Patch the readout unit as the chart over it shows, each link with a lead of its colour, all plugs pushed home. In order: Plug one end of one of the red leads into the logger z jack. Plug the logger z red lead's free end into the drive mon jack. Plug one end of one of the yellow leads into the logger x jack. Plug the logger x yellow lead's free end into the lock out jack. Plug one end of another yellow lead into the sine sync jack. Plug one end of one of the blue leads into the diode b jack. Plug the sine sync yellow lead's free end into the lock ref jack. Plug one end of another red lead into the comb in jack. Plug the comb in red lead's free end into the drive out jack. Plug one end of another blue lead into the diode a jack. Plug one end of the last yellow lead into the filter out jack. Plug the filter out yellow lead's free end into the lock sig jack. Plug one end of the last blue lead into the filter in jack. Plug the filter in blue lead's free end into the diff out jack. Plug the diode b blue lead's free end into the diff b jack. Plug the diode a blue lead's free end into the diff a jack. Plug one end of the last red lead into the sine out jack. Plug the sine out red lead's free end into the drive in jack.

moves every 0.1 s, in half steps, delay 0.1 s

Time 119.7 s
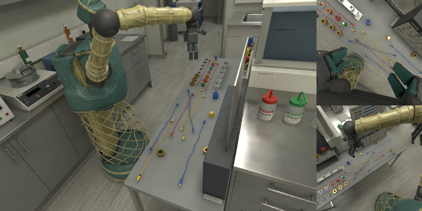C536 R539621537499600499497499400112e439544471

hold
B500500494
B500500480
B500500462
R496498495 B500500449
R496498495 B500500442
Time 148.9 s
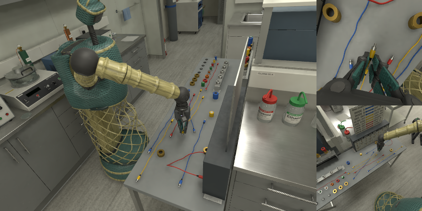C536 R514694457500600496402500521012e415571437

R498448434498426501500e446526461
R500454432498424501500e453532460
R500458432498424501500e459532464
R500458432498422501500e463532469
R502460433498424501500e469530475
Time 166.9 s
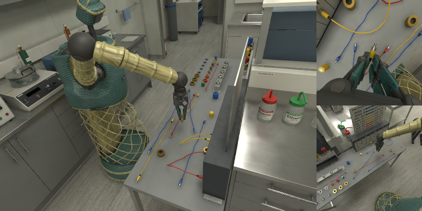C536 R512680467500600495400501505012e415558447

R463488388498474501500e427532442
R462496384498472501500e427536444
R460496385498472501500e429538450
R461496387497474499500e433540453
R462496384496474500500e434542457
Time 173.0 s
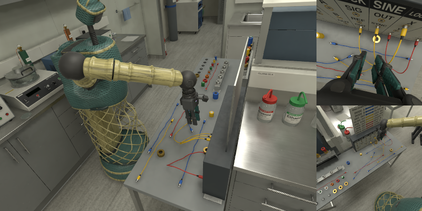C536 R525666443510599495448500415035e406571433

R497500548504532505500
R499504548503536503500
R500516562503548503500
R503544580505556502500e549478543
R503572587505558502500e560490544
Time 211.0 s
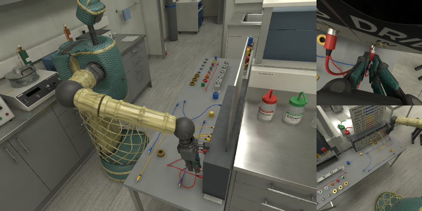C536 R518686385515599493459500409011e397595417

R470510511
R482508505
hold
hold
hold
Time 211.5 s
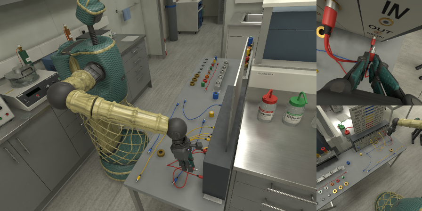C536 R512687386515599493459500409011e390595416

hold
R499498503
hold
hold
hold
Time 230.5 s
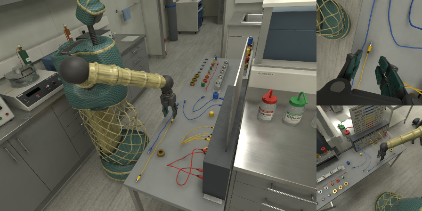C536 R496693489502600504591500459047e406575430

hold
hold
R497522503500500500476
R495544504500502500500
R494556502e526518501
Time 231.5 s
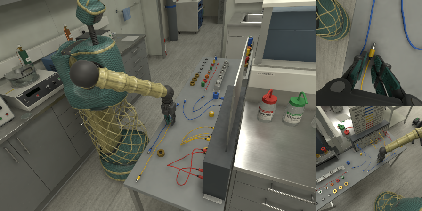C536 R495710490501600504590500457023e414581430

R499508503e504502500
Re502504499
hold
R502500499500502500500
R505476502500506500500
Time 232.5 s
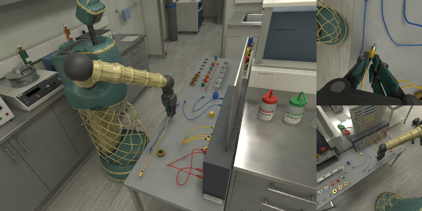C536 R499691493503600503583500444012e410574432

R557400549502540499500e522444552
R564400555502544499500e530444561
R566402556502546499500e532444567
R566404556502548499500e531446570
R569404553501550497500e531446574
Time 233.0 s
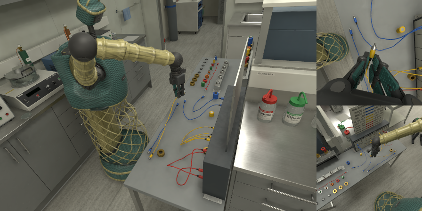C536 R515664506505600503554500416012e415559447

R570414544501552497500e530452572
R570440516501556497500
R565474486501558497500
R550508462501550497500
R534530448501538497500
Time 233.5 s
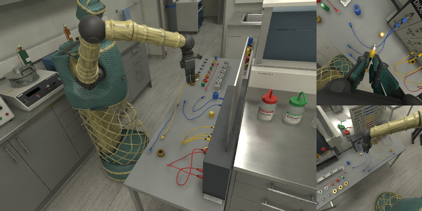C536 R533649510507600501506500400012e424547465

R519532454499528498500e511510496
R514530463499520498500
R518546452499524498500
R527566436499530498500
R536584431499532498500
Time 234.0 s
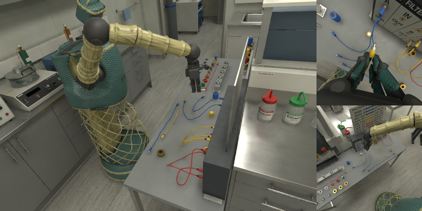C536 R539660497508600499479500402012e429550465

R539590440499528498500e549540498
R543592456497520499500e556548500
R545586472497514499500e558548506
R542566482
R534540487499502498500
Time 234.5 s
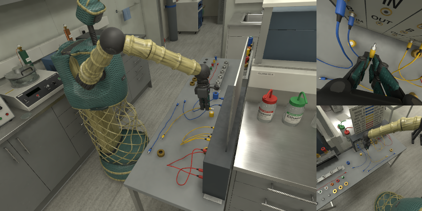C536 R550683484508600496459500409012e443562465

R519516493
hold
R501498502499500498500
hold
hold
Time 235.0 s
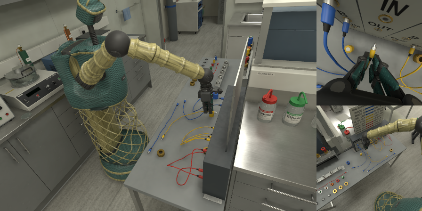C536 R554687482509599496459500409012e447566466

R514498497
R528496496
R532498494
R525500493
R517498494
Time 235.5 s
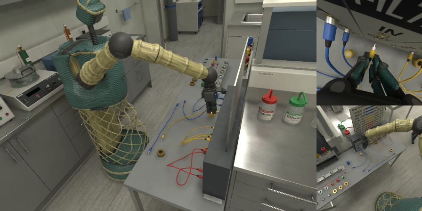C536 R559687481509600496459500409012e450568467

R511496496499500498500
R509496496
R509494496
R511494496
R513496495e503508497
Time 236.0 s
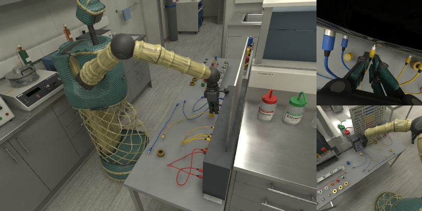C536 R562686480509600496459500409012e452570467

R515496494e505510496
R519496493
hold
hold
hold
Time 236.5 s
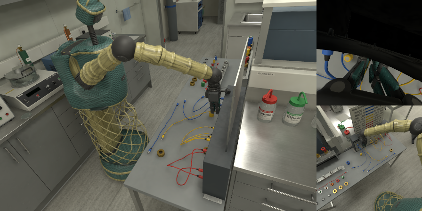C536 R563686479508600496459500409012e453572466

R504498499
R496498501
hold
R496496501
hold
hold
R499496503500500500511
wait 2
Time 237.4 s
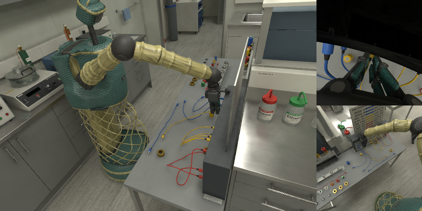C536 R563686479509599496459500409012e452571467

R498490501
R494468502
R488442507
R476424511e463458499
R465420515e454452496
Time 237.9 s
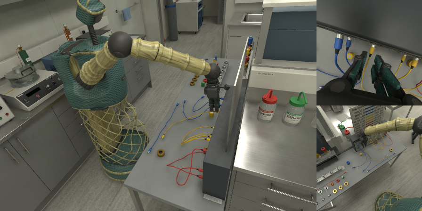C536 R562678480510599496459500409023e450568467

R438442524500504500500e444446498
R411468530501512502523e434440500
R392490516501532502500e430438503
R385504495501552504500
R389516478504566505500
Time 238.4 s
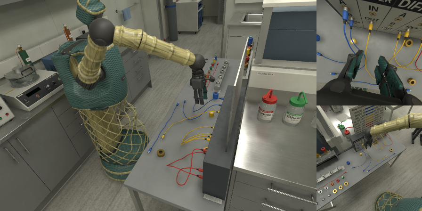C536 R540667485509599494444500417046e433552467

R399520470504570505500
R402520467503572503500e452458520
R402520467503574503500e455462522
R399526466503574503500e462464525
R402532467503572503500
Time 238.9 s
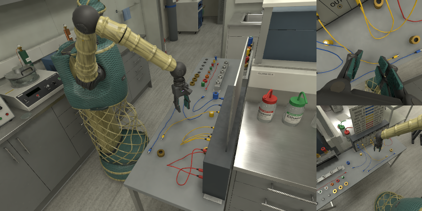C536 R512672477503600494405501469046e418539473

R402542467503570503500
R402550467503566503500
R411560470503560501500e499492513
R428562474503548501500
R458556484501526502500
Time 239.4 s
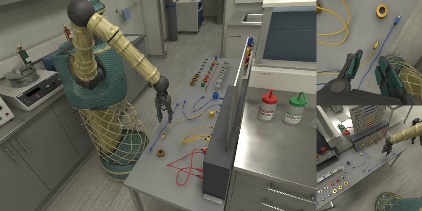C536 R487686468500600496404501530046e413532479

R485544495500510500500
R499524503
hold
hold
hold
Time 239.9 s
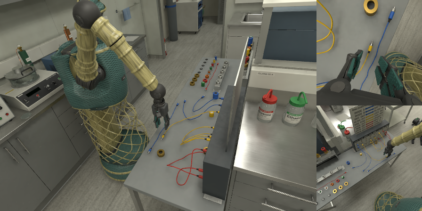C536 R483693467499600497407500537046e418535479

hold
R501500502
R501500502
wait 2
R502522499500502500477
R505544496500504500500
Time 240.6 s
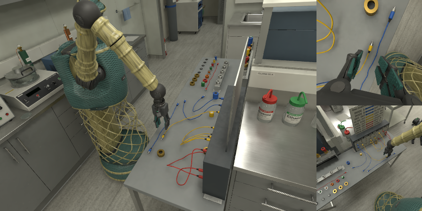C536 R483694467499600497407500537046e418535479

R505558496501504502500
R503558497500504500500e547534493
R502548499e538528494
R500536500e531522497
R500526500e521516498
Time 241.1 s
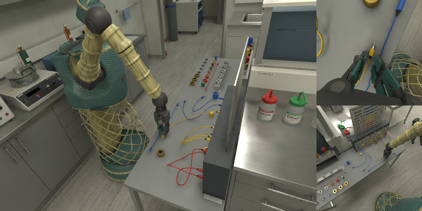C536 R484707466499600497408500540023e430542477

R500518500500500500477e515512499
Re506506500
hold
hold
R503500501
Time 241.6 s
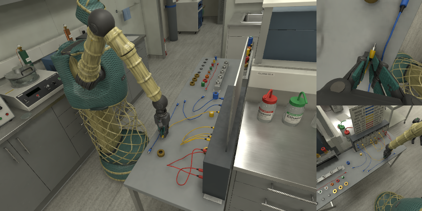C536 R484711466499600497408500540012e432545477

R504478500498496501500
R508448499498490501500e459472499
R513420499500482500500
R518408497500476500500
R538414492500460500500
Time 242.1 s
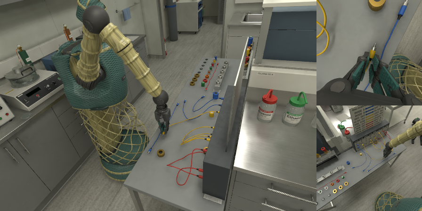C536 R486701466499600496406500533012e425540476

R558426489500444500500e449502451
R571438484500434500500e463522437
R573452483500430500500e481534439
R575456484499428498500e492540439
R576456486499428498500e497542443
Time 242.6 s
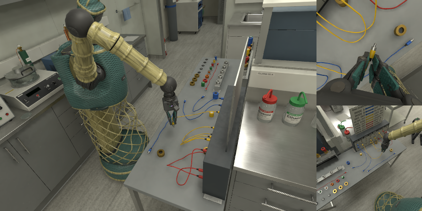C536 R501682462500600496402500482012e412541465

R575454484499428498500e506544448
R575460482500430500500e513546456
R576464481499432498500e522546462
R575474482499438498500e527546470
R561488485499454498500e531540480
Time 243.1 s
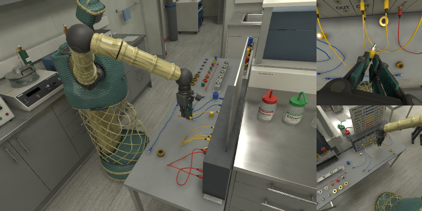C536 R521670457502600498434500425012e415553452

R550502485499468498500e532534488
R542512486499482498500e531528492
R537518486500490500500e531526497
R535518486500494500500e532524500
R535514485e529522502
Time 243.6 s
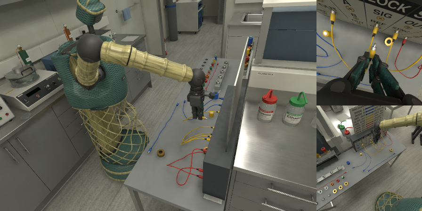C536 R535671453503600499458500409012e423562448

R522508491e515512501
hold
hold
hold
hold
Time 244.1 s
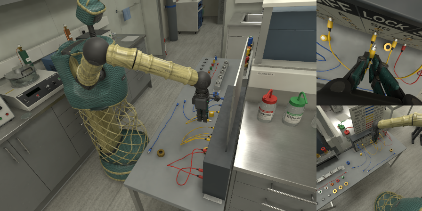C536 R540673451503600499459500409012e428565448

hold
hold
hold
hold
R516496496
R529494493501498502500
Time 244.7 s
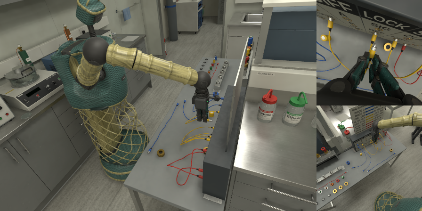C536 R540673451503600499459500409012e428565448

R531498492501498504500
R525500493
R519498493
R517496494
R515496494
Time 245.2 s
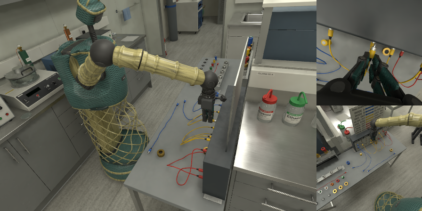C536 R547673448501600500459500409012e434569450

R515498494
R517498494
R521498492
hold
hold
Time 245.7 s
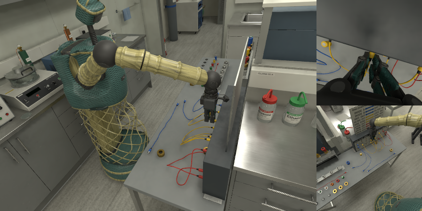C536 R549672447500600500459500409012e437571451

hold
hold
R504498499
R496500501e487496494
Re489498494
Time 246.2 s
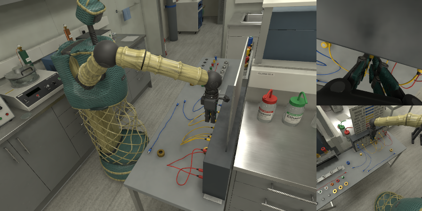C536 R550673447501600500459500409012e437571451

R497498503
hold
hold
R499498503500500500511
hold
hold
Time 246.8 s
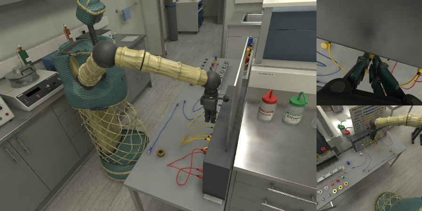C536 R549673447502600500459500409016e436570450

R499494503
R493478505
R478460510
R447460525
R422472543500496500524e431456488
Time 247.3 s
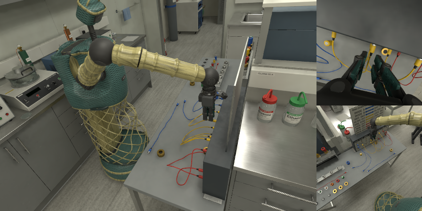C536 R546667449502600500459500409023e433567451

R416488566500480500500e432462485
R424500587500464500500e444472489
R439510603498448501500e466484494
R453516612498438501500e486494497
R461518618500432500500
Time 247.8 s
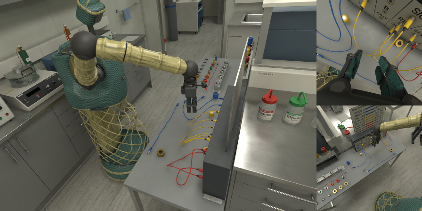C536 R527666471503600499489499401047e417558449

R465520616503430501500
R465522616503428501500e515510501
R467522615500430500500e520512503
R467528615500432500500e529512508
R466536614502436499500e537512514
